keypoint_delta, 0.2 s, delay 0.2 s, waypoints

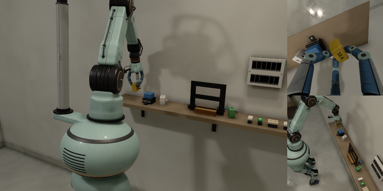R -44 417 1561, 6 99 16, -18 -15 97, 30, tips 0 -16 146, 30 18 150, -15 11 146. Base. Camera 533, 0 30 95, 100 1 0

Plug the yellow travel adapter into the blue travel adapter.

R455552522496498522476502486t500502499i483490495m506504498 B500500500
